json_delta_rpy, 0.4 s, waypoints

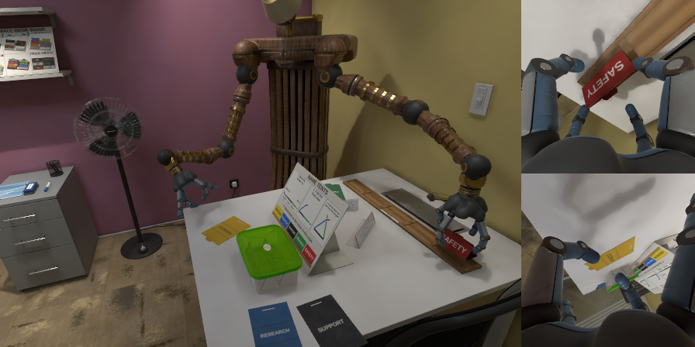R 682 -193 81, 2 65 -76, -6 76 65, 46, tips 0 -33 163, 146 0 158, 0 33 163, -145 0 159. L 532 870 98, -2 1 -100, -70 -71 0, 126, tips 0 73 179, 68 0 179, 0 -73 179, -69 0 179. Base. Camera 1659 681 814, -79 -44 -42, -46 89 -5

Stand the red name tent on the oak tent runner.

{"right": {"position": {"x": -0.1, "y": 0.0, "z": 0.1}, "rotation": {"roll": 0.1, "pitch": 0.0, "yaw": 0.0}, "thumb": {"thumb_x": 0.0, "thumb_y": 0.4, "thumb_z": -0.2}, "index": {"index_x": 0.4, "index_y": 0.0, "index_z": 0.2}, "middle": {"middle_x": 0.7, "middle_y": 0.1, "middle_z": 0.1}, "ring": {"ring_x": -2.8, "ring_y": 0.0, "ring_z": -2.2}}, "left": {"position": {"x": 0.6, "y": -0.2, "z": -34.0}, "rotation": {"roll": 0.1, "pitch": -0.1, "yaw": 0.0}, "grip": 0.57, "thumb": {"thumb_x": 0.0, "thumb_y": -2.6, "thumb_z": -0.5}, "index": {"index_x": 0.8, "index_y": 0.0, "index_z": 0.0}, "middle": {"middle_x": 0.0, "middle_y": 3.5, "middle_z": -0.2}, "ring": {"ring_x": -0.8, "ring_y": 0.0, "ring_z": 0.0}}}
